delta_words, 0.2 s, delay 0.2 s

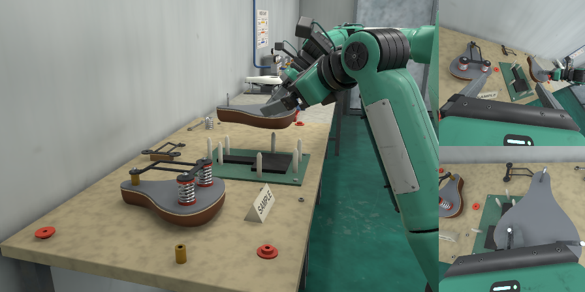R 148 232 1123, -64 77 3, 4 0 100, 7. L 125 130 722, -47 39 79, 67 -42 61, 110. Base. Camera 414, -1 31 95, 100 3 0

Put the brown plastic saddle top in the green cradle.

R left 8 near 68 tipaway 1 ccw 2 close 7 L near 1 tipaway 0 B500500500
